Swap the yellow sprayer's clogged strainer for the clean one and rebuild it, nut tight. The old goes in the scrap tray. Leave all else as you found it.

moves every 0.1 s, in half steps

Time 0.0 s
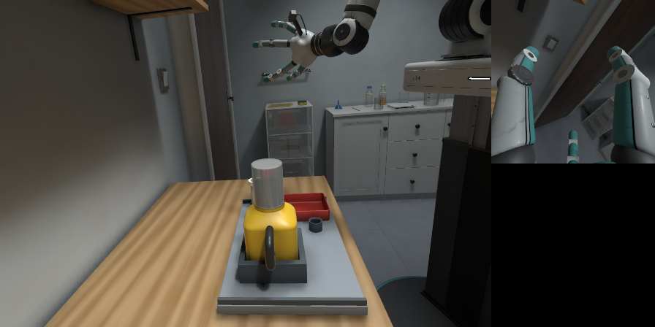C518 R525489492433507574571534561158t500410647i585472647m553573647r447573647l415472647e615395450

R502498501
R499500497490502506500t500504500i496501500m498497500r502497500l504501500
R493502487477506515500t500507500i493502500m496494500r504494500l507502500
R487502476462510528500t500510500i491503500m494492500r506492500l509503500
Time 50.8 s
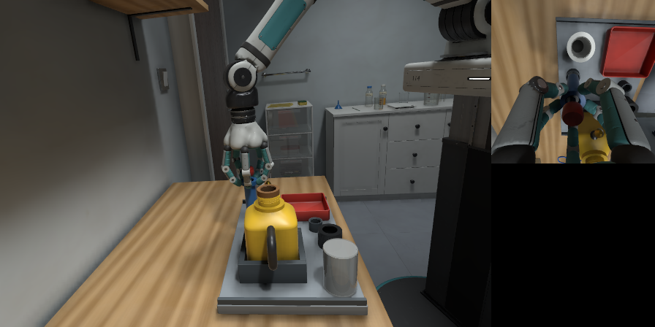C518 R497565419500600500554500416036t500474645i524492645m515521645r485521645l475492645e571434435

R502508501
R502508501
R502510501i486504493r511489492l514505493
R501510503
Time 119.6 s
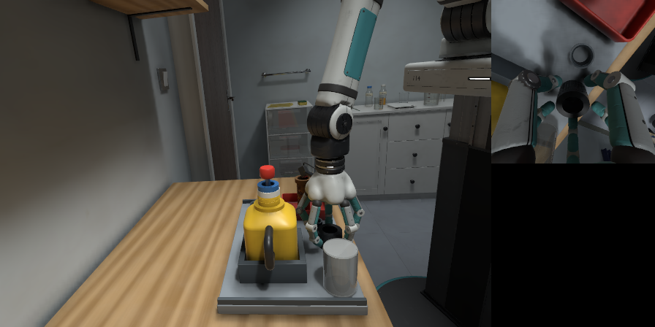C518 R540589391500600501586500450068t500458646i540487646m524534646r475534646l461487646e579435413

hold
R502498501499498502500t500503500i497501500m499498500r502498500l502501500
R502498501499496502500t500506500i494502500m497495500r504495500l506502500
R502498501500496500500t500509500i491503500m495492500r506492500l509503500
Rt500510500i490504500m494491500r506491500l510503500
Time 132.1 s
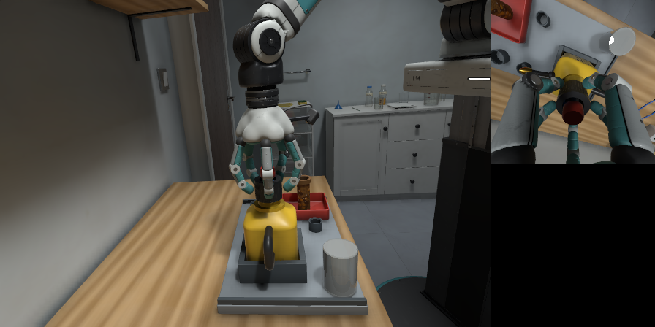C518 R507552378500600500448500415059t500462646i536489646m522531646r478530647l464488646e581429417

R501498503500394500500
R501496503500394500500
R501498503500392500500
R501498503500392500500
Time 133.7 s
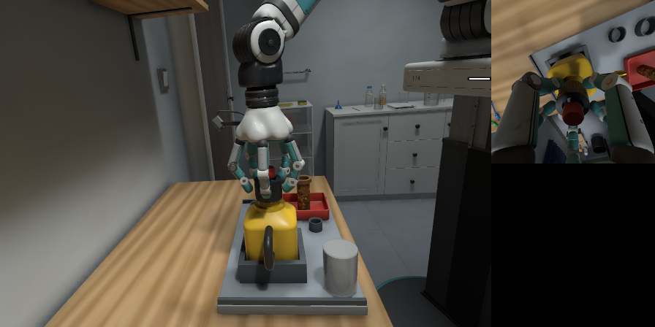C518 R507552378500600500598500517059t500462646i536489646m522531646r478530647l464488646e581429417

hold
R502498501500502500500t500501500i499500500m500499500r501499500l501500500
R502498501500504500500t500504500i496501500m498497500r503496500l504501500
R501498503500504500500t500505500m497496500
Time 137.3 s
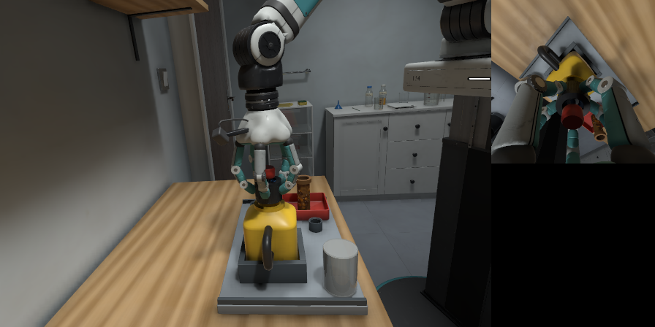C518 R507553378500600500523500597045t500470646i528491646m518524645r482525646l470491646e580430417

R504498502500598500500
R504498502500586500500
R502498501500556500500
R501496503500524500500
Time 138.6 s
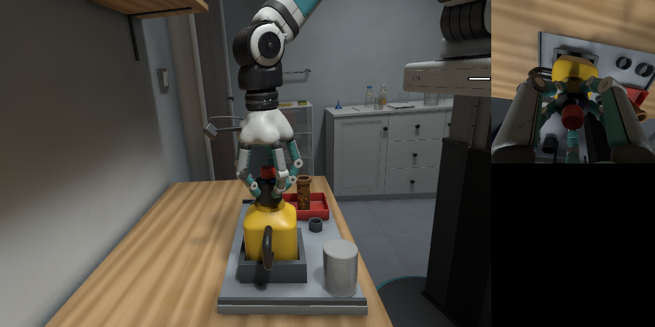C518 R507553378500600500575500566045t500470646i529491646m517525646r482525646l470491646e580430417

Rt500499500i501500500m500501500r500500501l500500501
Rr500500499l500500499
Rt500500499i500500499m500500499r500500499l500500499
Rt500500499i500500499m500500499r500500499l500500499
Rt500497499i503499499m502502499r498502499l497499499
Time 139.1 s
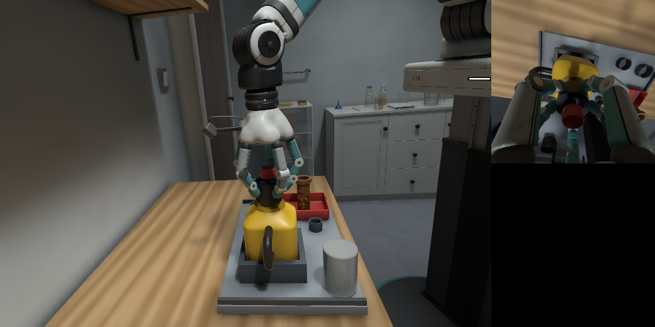C518 R507552378500600500574500567050t500467646i531490646m519527646r480527647l468490646e580430417

R503496504500494500500t500496500i503499500m502503500r498503500
R503496504500472500500t500497500r498502500l497499500
R504498502500444500500t500499501i502499501r499502501
R502498501500418500500t500499501i502499501m501501501r499502500l499499501
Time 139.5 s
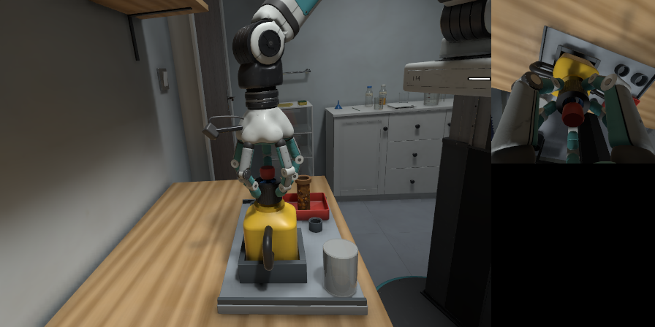C518 R507552378500600500559499581057t500463646i534489646m521529646r478529647l465489646e580430417

R501498503500402500500l499499501
R501498503500394500500
R503498504498392499500t500499500m501500500
R501498503498392499500i501500500
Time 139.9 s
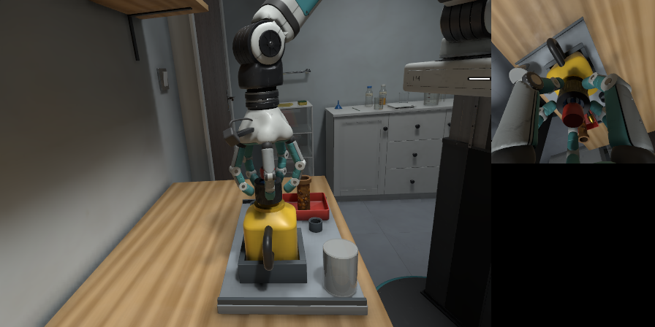C518 R507552378500600500488500599059t500463646i535489647m522530647r478531646l464488647e580430417

R501498503500394500500
R501498503500394500500
R504498502500392500500m500501500
R501498503498392499500
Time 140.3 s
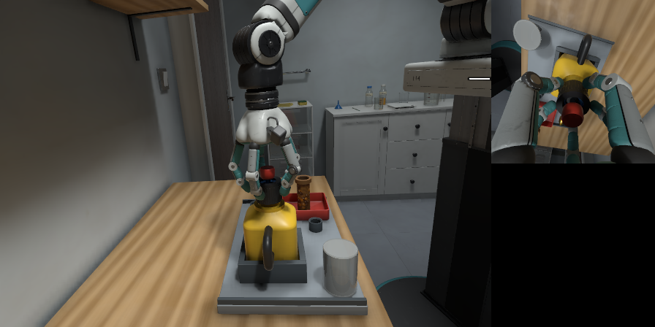C518 R507552378500600501421500561060t500462646i536489647m522530647r478531646l464488647e580430417

R501498503498392499500
R501498503500394500500
R504498502499394502500
R504496502500392500500
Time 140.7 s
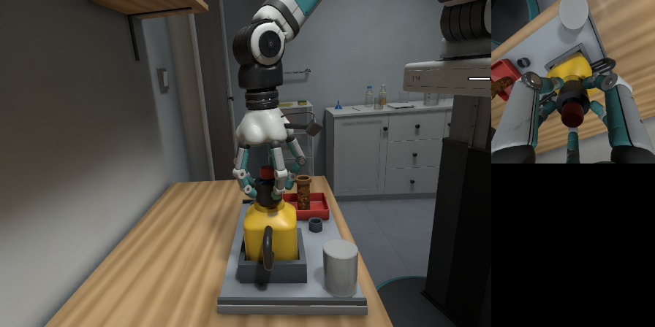C518 R507552378500600500401500488060t500462646i536489647m522531647r478531646l464488647e580430417

R501496503500392500500
R501498503500392500500
R501498503500392500500
R501498503500392500500
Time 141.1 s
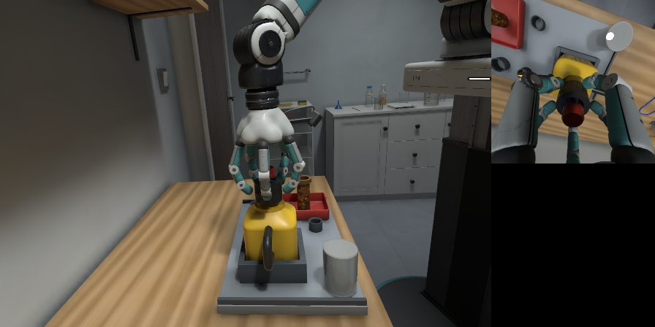C518 R507552378500600500440500420060t500462646i536489647m522531647r478531646l464488647e580430417

R501498503500394500500
R503498504500394500500
R504498502500392500500
R502498501500392500500
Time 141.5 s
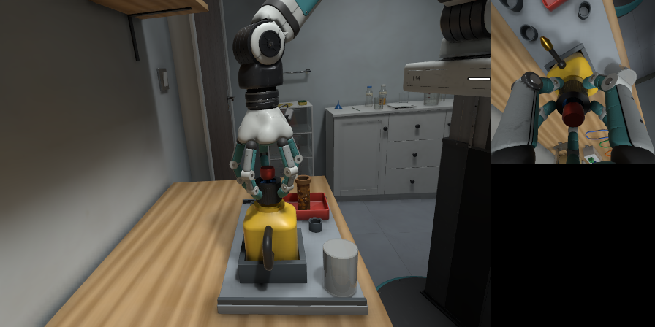C518 R507552378500600500504500400060t500462646i536489647m522531647r478531646l464488647e580430417

R501498503500392500500
R501498503500392500500
R503496504500394500500
R504496502500394500500
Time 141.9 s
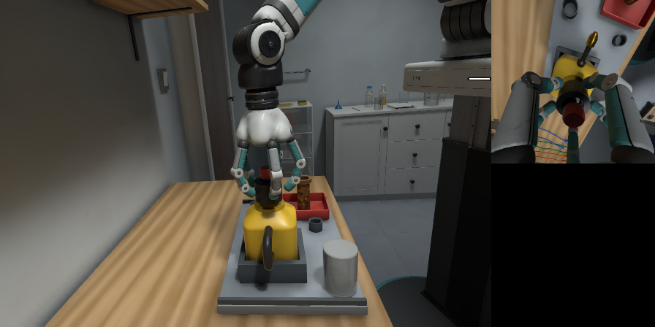C518 R507552378500600500580500440060t500462646i536489647m522531647r478531646l464488647e580430417

R501498503500402500500
R501498503498414499500
R501498503498428499500
R501498503499440502500
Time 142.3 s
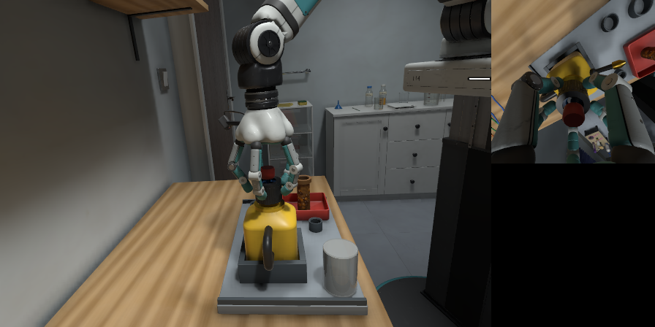C518 R507552378501600500600499500060t500462646i536489647m522531647r478531646l464488647e580430417

R501498503499462502500
hold
R503498504500498500500
hold
hold
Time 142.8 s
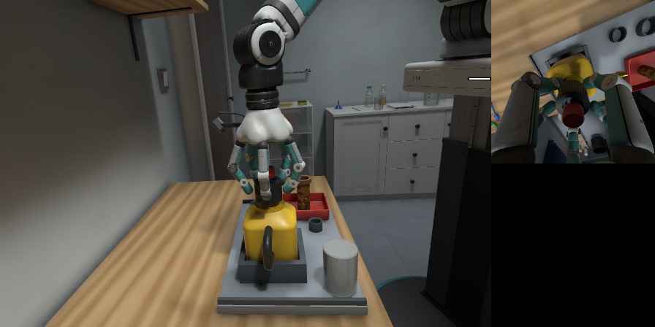C518 R507552378500600500599500517060t500462646i536489647m522531647r478531646l464488647e580430417

R502496501
Rt500502500i497501500m499498500r501498500l503501500
R502498501500504500500t500506500i495501500m497496500r503495500l505501500
Rt500504500r503496500l505501500
Rt500504500i495501500m497496500r503496500l505502500
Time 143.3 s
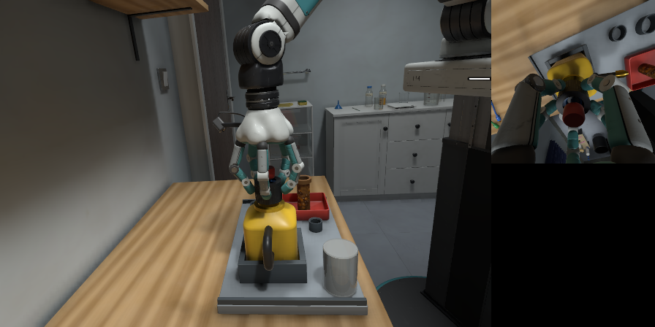C518 R507552378500600500599500516052t500466646i532489647m520528647r480527646l468489647e580430417

Rt500505500i495502500m497496500r503496500l505502500
Ri499500500m499498500
R501500503500508500500t500508497i487504495m493490495r507491496l512504495
R503500504500522500500t500518491i473509486m484478486r516479487l526508486
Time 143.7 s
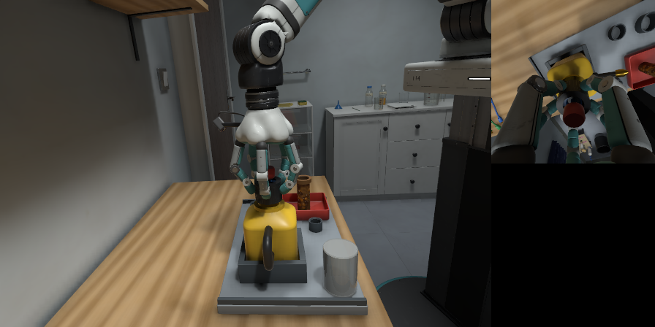C518 R507552378500600500599500513048t500468647i531490647m519526647r481526647l470491647e580430417

R503500504500538500500t500524486i465512478m479471478r520472479l534510478
R503498504500560500500
R501498503500580500500t500525486i464512476m478470477r521471477l535511477
R501498503500594500500m477470477r522471477
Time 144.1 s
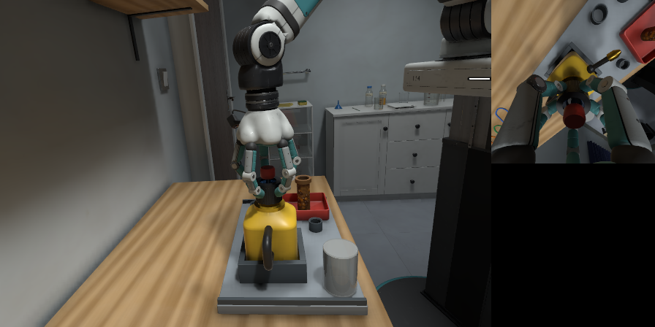C518 R507553378500600500593500464045t500470645i529490646m519525646r482524646l472491646e580430417

R503498504500602500500
R503498504500608500500
R504498502500608500500
R502498501500608500500
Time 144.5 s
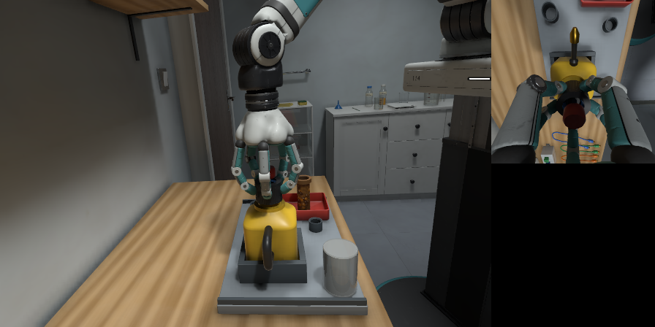C518 R507553378500600500541500409045t500470645i529490646m519525646r482524646l472491646e580430417

R502498501500608500500
R503498504500608500500
R503498504499608502500
R501498503500608500500
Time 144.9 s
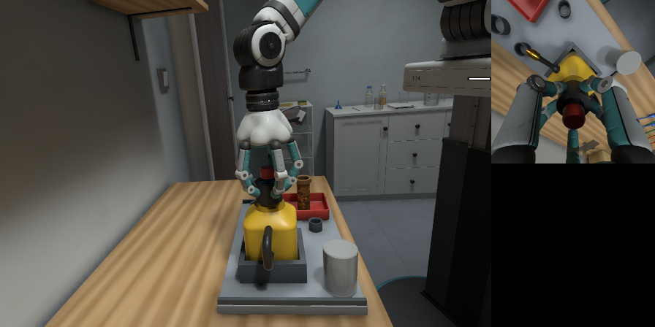C518 R507553378500600500473500404045t500470645i529490646m519525646r482524646l472491646e580430417

R502498501500608500500
R502498501500608500500
R504498502500606500500i464513476m476471477l536510476
R501498503500608500500
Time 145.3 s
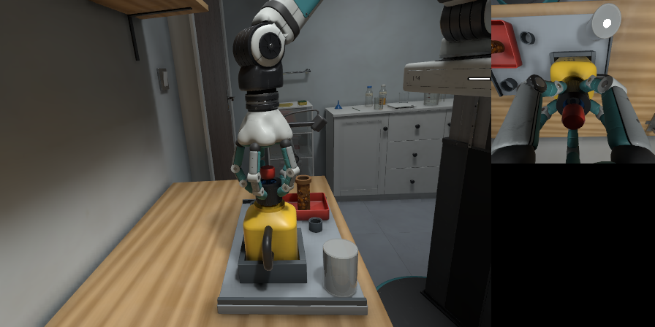C518 R507553378500600500408500460045t500470645i529490646m518525646r482524646l472491646e580430417

R501498503500608500500
R501498503499608502500
R501498503499608502500
R502496501500592500500
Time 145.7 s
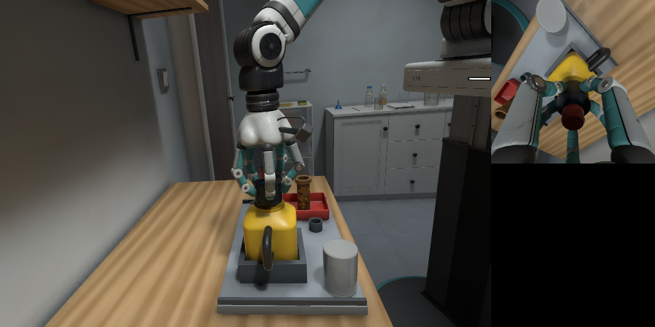C518 R507553378500600500407500536045t500470645i529491646m518525646r482524646l472490646e580430417

R502496501500566500500
R501496503500548500500
R503496504500542500500
R503498504500540500500
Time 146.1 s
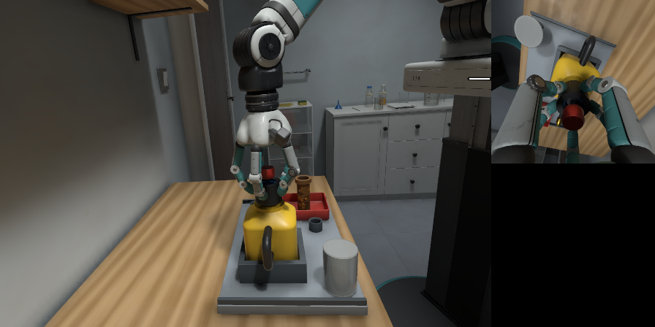C518 R507553378500600501426500567045t500470645i529491646m518525646r482524646l472491646e580431417

R501496503499540502500
R501496503499540502500
R502496501500540500500
R502496501500542500500
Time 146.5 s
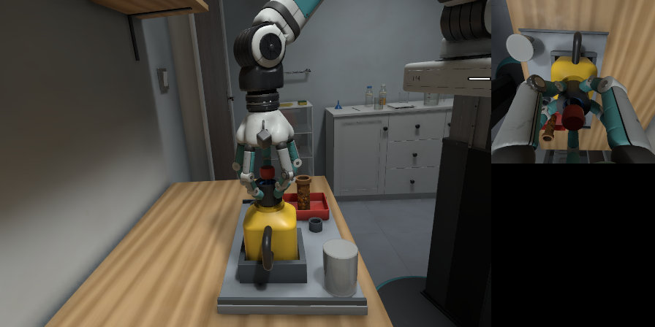C518 R507553378500600500449500586045t500470645i529490646m519525646r482525646l472491646e580430417

R501496503500542500500
R501496503500542500500
R501496503500542500500
R501496503500536500500i465515476m474471477r521470477l536508477
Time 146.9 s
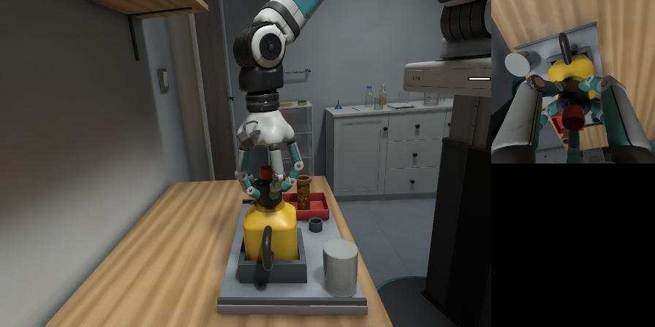C518 R507553378500600500472500596045t500470645i529488646m520525646r484526645l472493646e580430417

R501496503500526500500
R501496503500518500500i466519476m472473476r517468477l536504477
R501496503500516500500i466520476r516467477l536502477
R501498503500500500500i467522476m470474476r515466477l537500478
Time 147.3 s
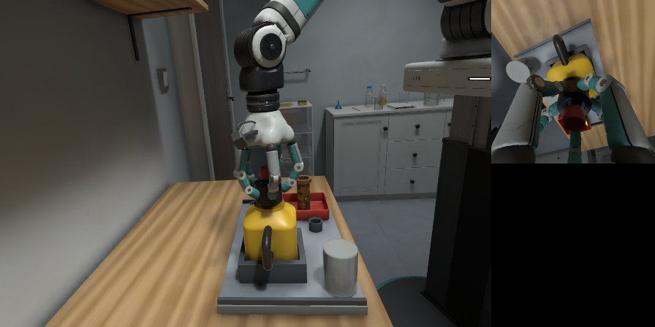C518 R507553378500600500485500599046t500470645i528486646m522523646r487527645l472496645e580430417

Ri467523476m469475476r514466477l537499478
hold
Ri467523475m469475476r514466477l537499477
hold
Rt500524487i467522476m471474477r515467478l537500478
R501498503500504500500t500512495i483509492m486486492r508483492l519500492
R501498503500502500500t500499500i499500500m500499500r501500500l501500500
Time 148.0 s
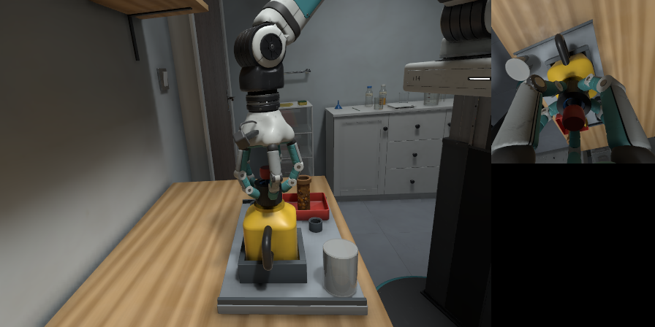C518 R507553378500600500481500598045t500470645i528487646m521524646r486527645l471494645e580430417

Ri501500500m500501500r500501500l499500500
R501498503500502500500
Rt500500499m499501500r500500499
Rt500499500i501501500m500501500r499500500l500499500
R503488504t500495500i506500500m502504500r496503500l496497500
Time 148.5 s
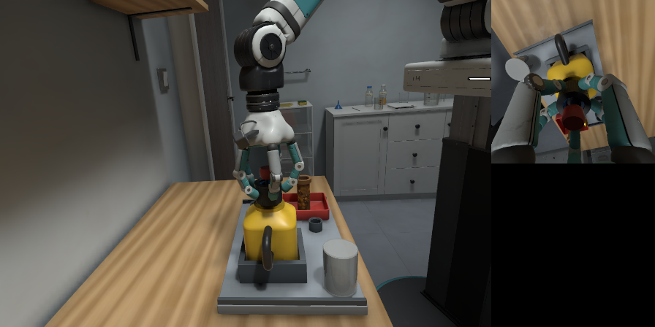C518 R507553378500600500481500598051t500467646i530486646m522526646r484529646l469494646e580430417

R504474502t500490501i511500500m504509500r491507501l490493500
R506454501497498505500t500487501i513499500m505511500r490508501l487492500
R516436499494494513500t500488500i512498500m505511500r491509500l487494500
R533432496490488520500t500489500i511498500m506510500r492509500l489495500
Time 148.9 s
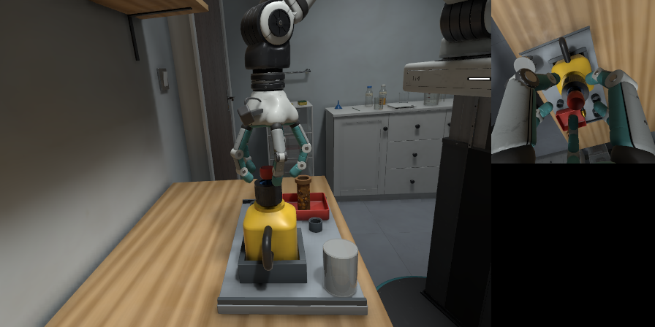C518 R509543377494600497478501598078t500452646i545485647m528538646r474538647l455486646e585423419

R548444493489484521500t500489500i510497500m506510500r492509500l490496500
R560464487488482523500t500490500i510497500m506509500r493508500l490496500
R568482485488480525500t500494500i507498500
R571498484488478525500m502503500
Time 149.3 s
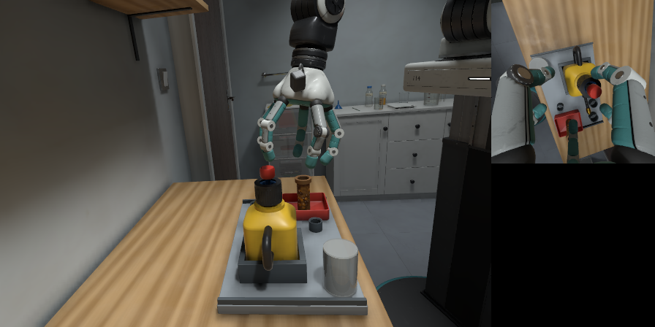C518 R521537374477596486464505593100t500441646i555482647m534547646r466547647l445482646e599409423

R571508484487478527500
R567518482487478527500
R564526483487478527500
R561536481488478525500
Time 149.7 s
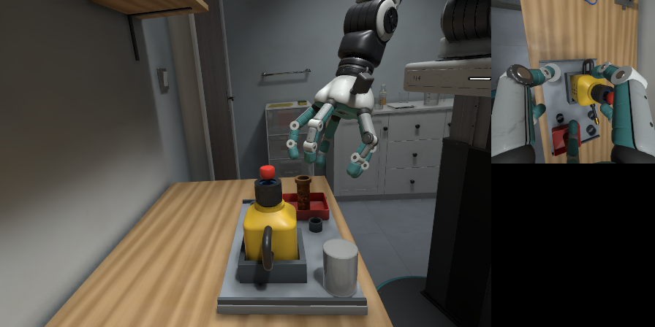C518 R535541370462588472448504585101t500441646i556482647m534547646r466547646l444482646e607404423

R557544479487480527500
R548554479487482527500
R538564478488482525500
R523562480488486521500
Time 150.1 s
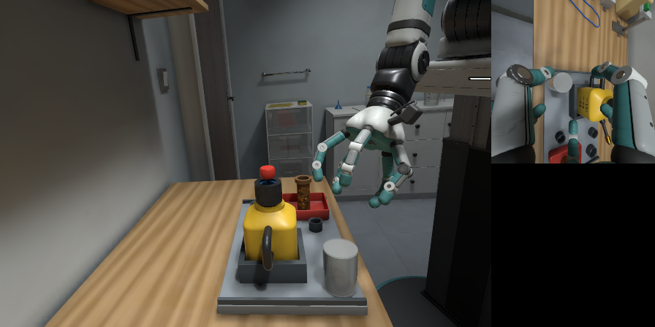C518 R543552365452579461438501578101t500441646i556482647m534547646r466547646l444482646e604409416

R507552486490492515500
R498532495496496509500
R498514499498498504500
R500502500
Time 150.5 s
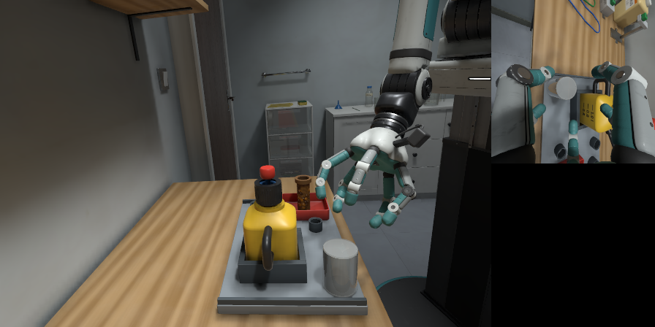C518 R543560363448573455435500576101t500441646i556482647m534547646r466547646l444482646e598416410

hold
hold
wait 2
R501530503
R499560502
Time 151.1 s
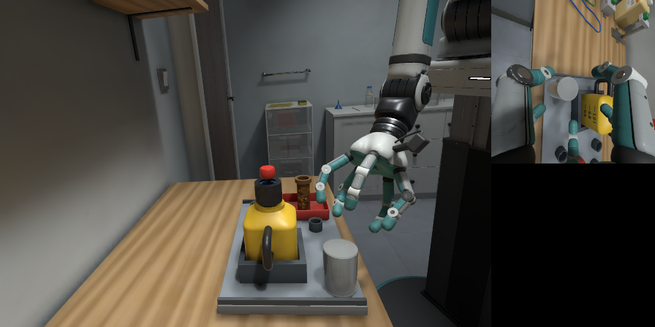C518 R543564362448573455435500576101t500441646i556482647m534547646r466547646l444482646e597418409

R496574498
R492566494
R487550491
R484536488
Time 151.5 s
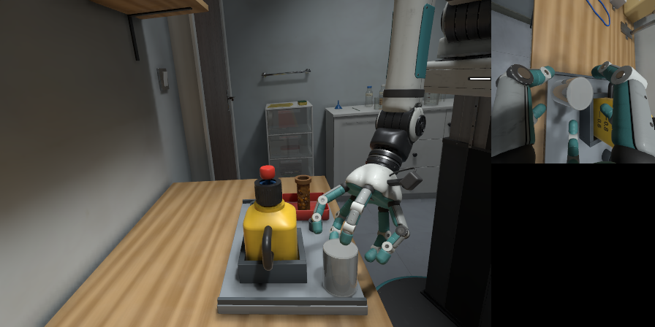C518 R541577360448573455435500576101t500441646i556482647m534547646r466547646l444482646e590430403

R482526487
R484522488
R488512492
R496504498
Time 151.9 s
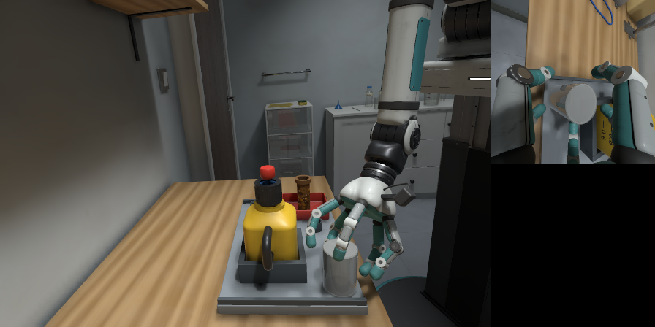C518 R537581358448573455435500576101t500441646i556482647m534547646r466547646l444482646e587436401

hold
R502498501
hold
hold
R501498503
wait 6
Rt500509501m497495501r503495501
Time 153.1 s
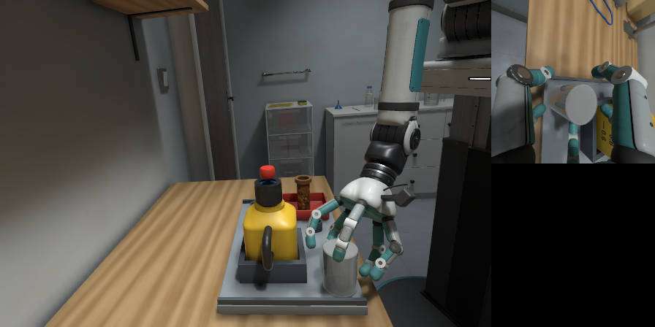C518 R537582358448573455435500576101t500442647i556482647m534547647r466547646l444482646e587436401

Rt500504502m498497501r502497501
Rt500506502m497496501r503496501
Rt500509500m495494499r505494499
Rt500516497m495494499r505493499
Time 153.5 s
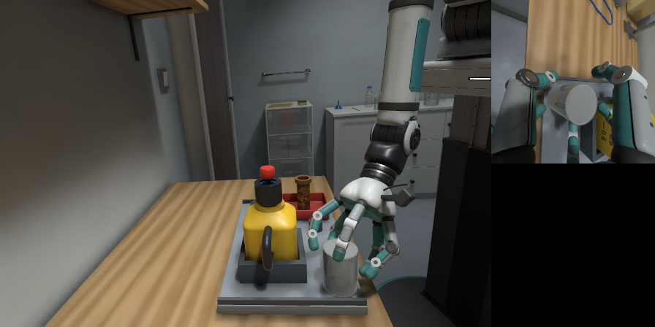C518 R537582358448573455435500576083t500452648i556482647m530541647r470541647l444482646e587436401

Rt500515496m495493499r505493499
Rt500513497m496493499r505494499
Rt500510498m496494498r505494498
Rt500509498m495494498r504494498
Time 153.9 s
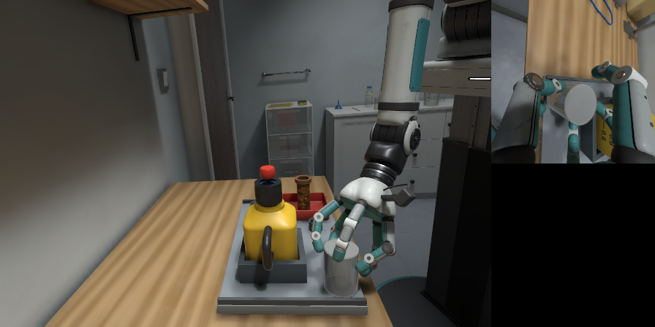C518 R537582358448573455435500576062t500468645i556482647m525535645r476535645l444482646e587436401

Rt500508498m495494498r504493498
Rt500508499
Rm496494498
hold
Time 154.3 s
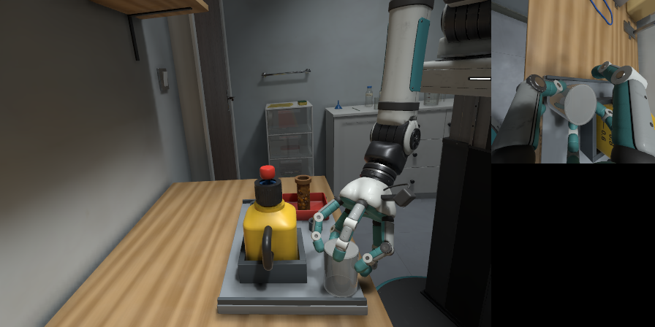C518 R538581358448573455435500576060t500469646i556482647m524534645r476534645l444482646e587436401

R501484503
R501466503
R499440502
R498420504
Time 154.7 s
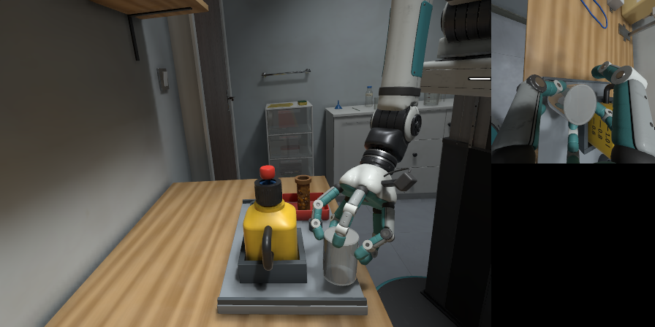C518 R537573357448573455435500576060t500469646i556482647m524534645r475534645l444482646e589430403

R495404506500502500500
R490398511500504500500
R484398514500504500500
R480400517500504500500
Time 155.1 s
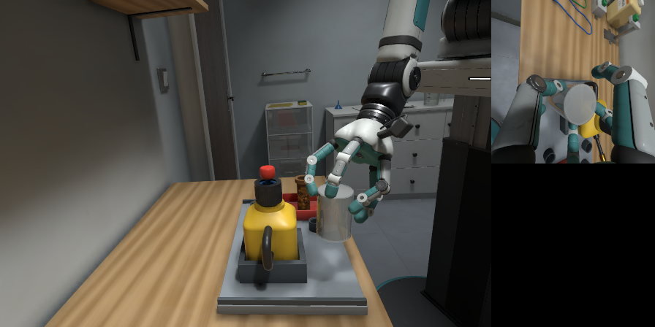C518 R534552360447573457436500577060t500469646i556482647m524534645r475534645l444482646e598414412

R472404520499506502500
R467406526500508500500
R457412532500510500500
R451416536500512500500
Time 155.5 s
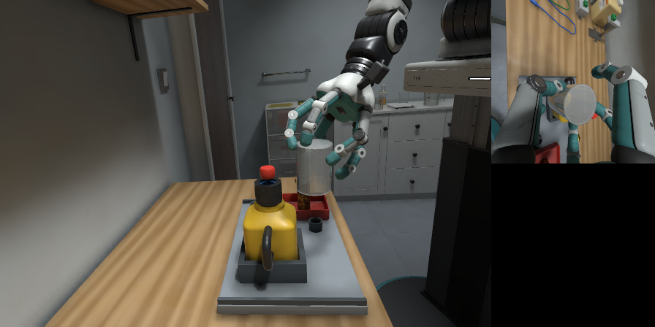C518 R526533365445573460441500581060t500469646i556482647m524534645r475534645l444482646e607404423

R444432541500514500500
R440446544500514500500
R443470543500512500500
R449490539499510502500
